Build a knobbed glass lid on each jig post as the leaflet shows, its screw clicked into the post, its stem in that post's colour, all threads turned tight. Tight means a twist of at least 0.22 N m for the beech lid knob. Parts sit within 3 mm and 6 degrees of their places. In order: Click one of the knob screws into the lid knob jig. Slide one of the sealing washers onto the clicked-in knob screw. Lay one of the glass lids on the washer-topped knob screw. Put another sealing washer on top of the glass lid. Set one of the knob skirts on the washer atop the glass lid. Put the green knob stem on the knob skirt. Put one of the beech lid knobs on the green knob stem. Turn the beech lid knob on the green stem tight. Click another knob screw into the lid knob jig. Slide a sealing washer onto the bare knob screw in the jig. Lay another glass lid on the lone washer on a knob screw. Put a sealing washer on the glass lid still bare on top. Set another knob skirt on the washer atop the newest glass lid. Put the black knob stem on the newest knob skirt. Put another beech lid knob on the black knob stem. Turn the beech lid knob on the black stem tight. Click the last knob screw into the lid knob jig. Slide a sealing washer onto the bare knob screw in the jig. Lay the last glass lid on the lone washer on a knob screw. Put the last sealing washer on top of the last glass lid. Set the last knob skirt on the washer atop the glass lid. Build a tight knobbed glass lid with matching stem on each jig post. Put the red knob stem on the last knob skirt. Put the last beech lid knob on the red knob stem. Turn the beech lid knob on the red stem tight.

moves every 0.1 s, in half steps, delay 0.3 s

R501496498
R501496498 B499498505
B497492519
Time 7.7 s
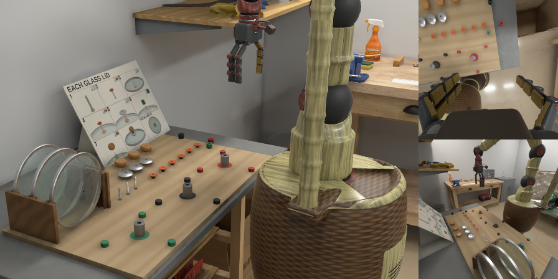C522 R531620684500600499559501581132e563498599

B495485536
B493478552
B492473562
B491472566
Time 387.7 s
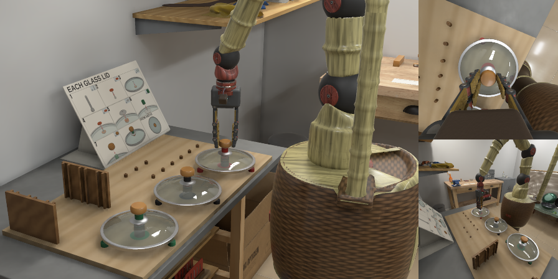C522 R514669670501600499595499470041e553513625

R503496499502618501500
R501496498500612500500
R501496498500594500500
R503496499502572501500
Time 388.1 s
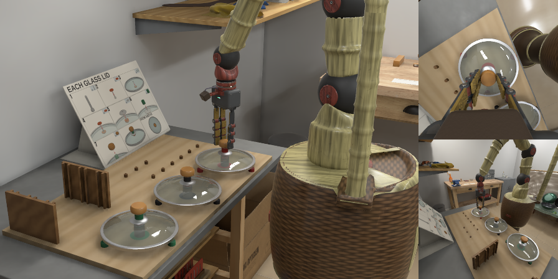C522 R514669670500600500551500414040e553513624

R503496497502550501500
R501496498500534500500
R503496499500520500500
hold
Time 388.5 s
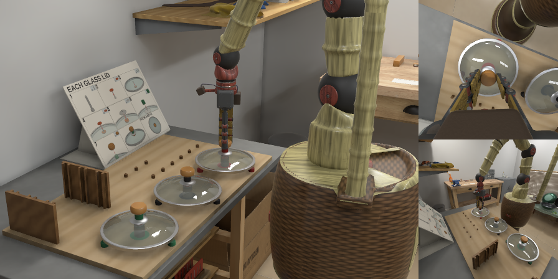C522 R514669670500600500486500401040e553513624

hold
hold
R503498499501502498512
hold
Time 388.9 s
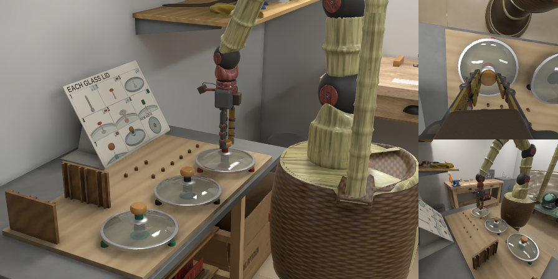C522 R514669670500600500471500404040e554513624

hold
R503496499
hold
R501496498500500500500
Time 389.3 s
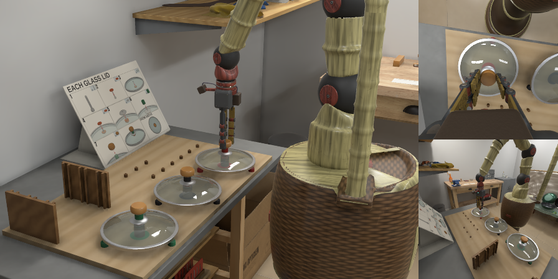C522 R514669670501600500470500404040e553513624

hold
hold
hold
hold
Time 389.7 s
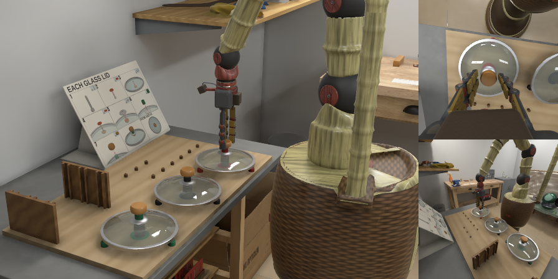C522 R514668670501600500470500405052e553513624

R501480498
R501458496500500500528
R501430498
R503414497
R503404497
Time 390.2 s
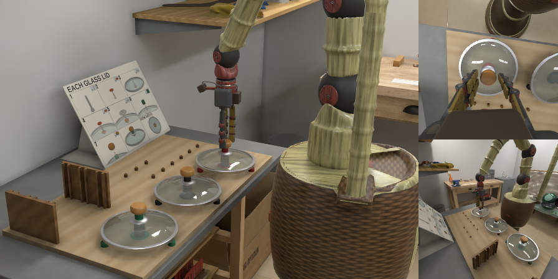C522 R514666670501600500470500405052e554513624

R503408497
R501418498
R500434500
R501454498
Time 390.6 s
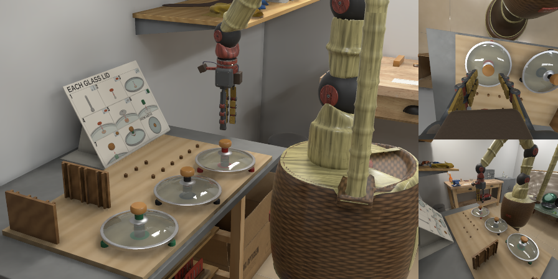C522 R515649670500600500470500405057e561505615

R500468500
R501484498
R503492499
hold
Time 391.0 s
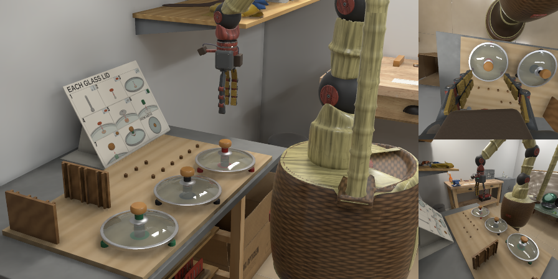C522 R514637670501600500470500405080e566501609

hold
hold
hold
hold
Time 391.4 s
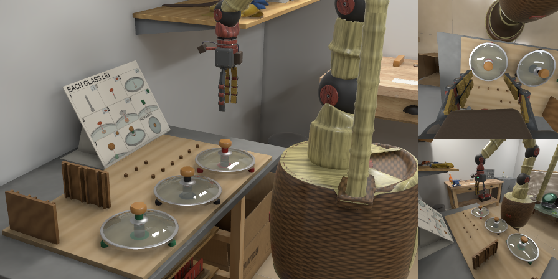C522 R514636670501600500470500405080e567500608

hold
hold
hold
hold
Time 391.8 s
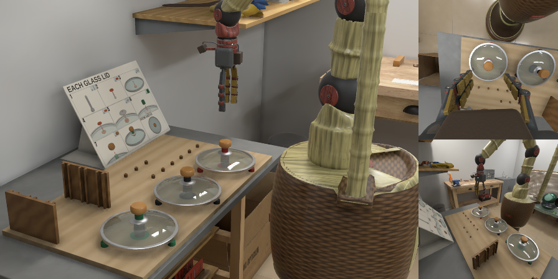C522 R514636670501600500470500405080e567500608

hold
hold
hold
hold
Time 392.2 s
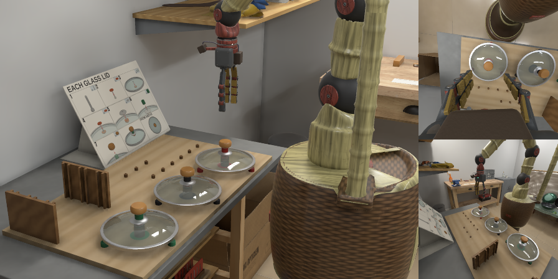C522 R514636670501600500470500405080e567500608

done
